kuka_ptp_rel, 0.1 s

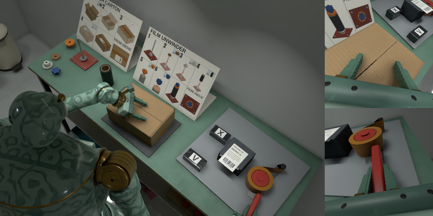R joints -28 23 76 75 -99 67 -93, 141 -739 39, 85 -33 -41, -36 -93 0, 22. L joints 54 -3 -62 84 -147 69 -31, 449 -212 128, 15 -75 -64, -98 -19 0, 70. Torso joints 368. Base. Camera -283 -457 1312, 54 12 -83, 22 -97 1

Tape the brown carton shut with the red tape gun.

R: GRIP(0.0)
